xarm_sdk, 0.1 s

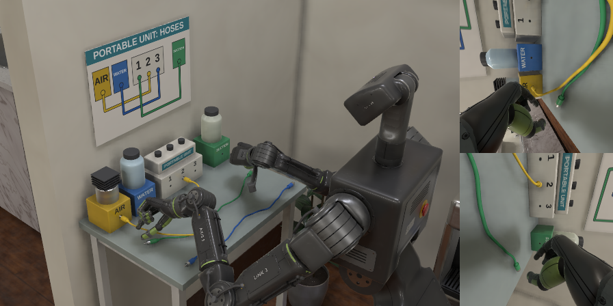R 570 -230 912, 19 -73 -66, 97 23 3, 16, tips 15 25 124, 15 69 126, 7 43 74, -10 40 66, -21 39 60. L 608 237 906, 39 64 -66, -87 49 -4, 16, tips 15 -25 124, 15 -69 125, 7 -43 74, -10 -40 66, -21 -39 59. Base. Camera -345 1144 1935, 50 -70 -51, -81 -59 1
right.set_servo_cartesian([569.5, -229.9, 912.0, 177.7, 48.9, 101.3])
right.set_gripper_position(140)
right.move_thumb(15.0, 25.1, 124.4)
right.move_index(14.9, 68.8, 125.7)
right.move_middle(6.5, 43.1, 73.9)
right.move_ring(-9.9, 40.0, 66.0)
right.move_little(-21.1, 39.5, 59.6)
left.set_servo_cartesian([607.9, 236.7, 906.3, -176.5, 48.6, -116.7])
left.set_gripper_position(144)
left.move_thumb(15.0, -24.9, 124.1)
left.move_index(14.7, -69.0, 125.0)
left.move_middle(6.6, -43.2, 73.8)
left.move_ring(-9.8, -40.4, 66.0)
left.move_little(-21.0, -39.0, 59.4)
base.move(0.0, 0.0, 0.0)

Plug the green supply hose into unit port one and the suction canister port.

right.set_servo_cartesian([572.6, -245.9, 904.9, 177.9, 48.9, 101.0])
right.set_gripper_position(141)
right.move_thumb(15.1, 25.1, 124.4)
right.move_index(15.6, 68.4, 125.7)
right.move_middle(6.4, 43.7, 73.8)
right.move_ring(-9.9, 39.9, 65.8)
right.move_little(-21.7, 39.5, 59.0)
left.set_servo_cartesian([610.0, 239.0, 885.0, -177.6, 48.9, -117.5])
left.set_gripper_position(139)
left.move_thumb(14.4, -25.0, 124.1)
left.move_index(14.6, -68.6, 125.0)
left.move_middle(6.6, -43.4, 74.0)
left.move_ring(-9.8, -40.5, 66.0)
left.move_little(-20.8, -39.0, 59.4)
